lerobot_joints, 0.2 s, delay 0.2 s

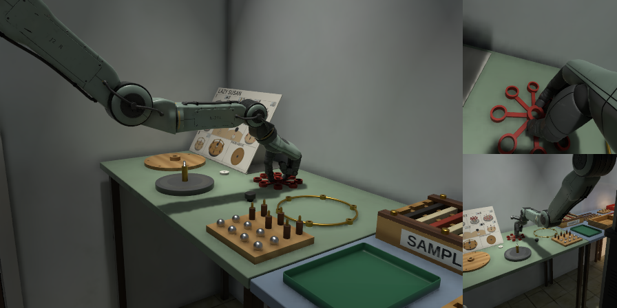R joints 11 40 50 6 -50 15, 842 -95 20, 10 24 -97, 92 -39 0, 14, tips 20 30 149, 21 75 151, 8 52 88, -13 48 78. Torso joints 610. Base. Camera -20 -947 380, 60 77 -23, 79 -62 1
{"j1.pos": 11.0, "j2.pos": 39.9, "j3.pos": 49.6, "j4.pos": 5.9, "j5.pos": -50.2, "j6.pos": 14.8, "grip.pos": 12, "thumb_x.pos": 19.8, "thumb_y.pos": 30.3, "thumb_z.pos": 149.0, "index_x.pos": 20.7, "index_y.pos": 75.0, "index_z.pos": 150.8, "middle_x.pos": 8.3, "middle_y.pos": 52.3, "middle_z.pos": 88.3, "ring_x.pos": -13.2, "ring_y.pos": 48.3, "ring_z.pos": 78.3, "t1.pos": 609.8, "forward.pos": 0.0, "left.pos": 0.0, "turn_left.pos": 0.0}

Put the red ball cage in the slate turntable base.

{"j1.pos": 10.9, "j2.pos": 34.9, "j3.pos": 63.2, "j4.pos": 6.0, "j5.pos": -59.0, "j6.pos": 14.7, "grip.pos": 0, "thumb_x.pos": 20.9, "thumb_y.pos": 47.4, "thumb_z.pos": 145.1, "index_x.pos": 23.8, "index_y.pos": 59.4, "index_z.pos": 146.0, "middle_x.pos": 8.3, "middle_y.pos": 52.2, "middle_z.pos": 81.6, "ring_x.pos": -13.2, "ring_y.pos": 48.3, "ring_z.pos": 72.6, "t1.pos": 609.8, "forward.pos": 0.0, "left.pos": 0.0, "turn_left.pos": 0.0}
